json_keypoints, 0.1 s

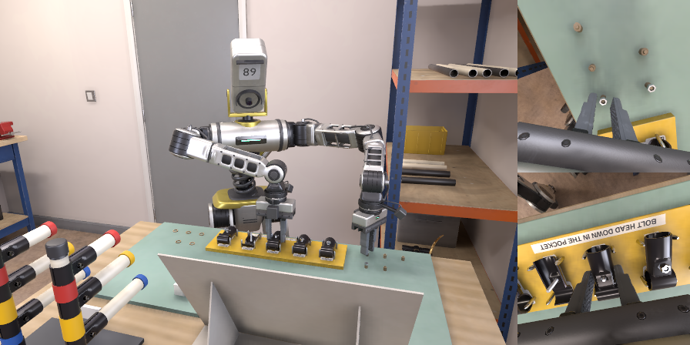R 463 12 56, 0 0 -100, 46 89 0, 32. L 559 267 36, 0 0 -100, 53 -85 0, 22. Base. Camera 1484 -220 582, -94 17 -29, 18 98 -2
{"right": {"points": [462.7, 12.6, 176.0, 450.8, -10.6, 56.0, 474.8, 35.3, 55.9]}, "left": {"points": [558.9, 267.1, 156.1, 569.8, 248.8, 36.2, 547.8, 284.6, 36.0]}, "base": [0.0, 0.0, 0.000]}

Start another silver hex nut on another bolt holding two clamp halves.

{"right": {"points": [462.6, 12.6, 173.3, 452.9, -6.3, 53.3, 472.4, 31.1, 53.2]}, "left": {"points": [558.9, 267.2, 156.0, 569.9, 248.9, 36.1, 547.8, 284.7, 36.0]}}
